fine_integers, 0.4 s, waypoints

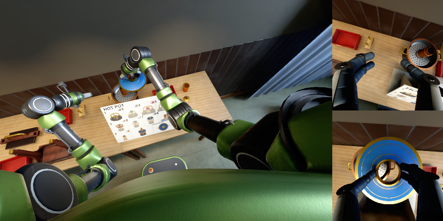R 679 83 280, 38 9 -92, 23 -97 0, 50, tips 0 -33 144, 12 34 146, -12 35 146. L 542 352 322, 55 15 -82, 27 -96 0, 58, tips 0 38 146, 12 -37 147, -12 -37 147. Base. Camera 96 -12 907, 43 -10 -90, -22 -98 0
67944,8322,28005,-30157,-3582,-6174,5040,0,-3312,14448,1152,3403,14645,-1152,3473,14634,54188,35242,32169,-28972,-4015,-9121,5792,0,3822,14572,1152,-3674,14654,-1152,-3685,14667,0,0,0

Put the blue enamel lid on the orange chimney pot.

67995,16551,26444,-29807,-4732,-6080,3563,0,-708,13608,1152,1113,14057,-1151,1193,14045,54183,35188,32187,-28967,-4007,-9123,5768,0,3795,14528,1151,-3676,14658,-1152,-3726,14669,-6,38,-3
